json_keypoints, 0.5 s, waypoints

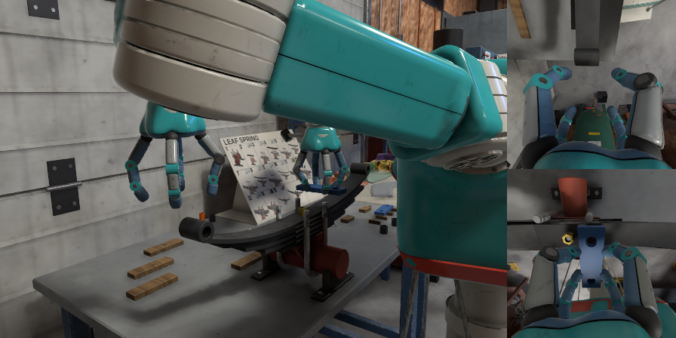R 315 -6 199, -1 0 -100, -80 -60 1, 42, tips 0 -28 122, 27 0 123, 0 27 123, -28 0 123. L 377 367 263, -1 -1 -100, -78 -63 1, 77, tips 0 45 123, 45 0 123, 0 -45 123, -45 0 123. Base. Camera 18 755 381, 51 -84 -17, -86 -52 -3
{"right": {"points": [316.3, -6.7, 319.3, 339.5, 12.0, 199.1, 290.1, -24.6, 199.6], "thumb": [0.0, -27.7, 122.4], "index": [27.3, 0.0, 122.6], "middle": [0.0, 27.2, 122.6], "ring": [-28.0, 0.0, 122.6]}, "left": {"points": [377.4, 368.2, 383.2, 338.9, 337.2, 263.6, 414.4, 397.7, 262.8], "thumb": [0.0, 45.0, 122.8], "index": [44.8, 0.0, 123.2], "middle": [0.0, -45.2, 123.2], "ring": [-45.4, 0.0, 123.2]}, "base": [0.0, 0.0, 0.000]}

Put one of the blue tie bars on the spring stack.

{"right": {"points": [316.8, -4.1, 319.3, 334.3, 11.1, 199.2, 296.7, -16.9, 199.4], "thumb": [0.0, -6.4, 112.6], "index": [-2.7, -1.0, 106.6], "middle": [0.0, -2.7, 107.0], "ring": [2.0, -1.0, 106.6]}, "left": {"points": [377.3, 367.0, 383.4, 338.8, 337.0, 263.6, 414.2, 397.2, 263.2], "thumb": [0.0, 45.4, 122.8], "index": [44.5, 0.0, 123.2], "middle": [0.0, -45.0, 123.2], "ring": [-45.0, 0.0, 123.2]}, "base": [0.1, -0.1, 0.001]}
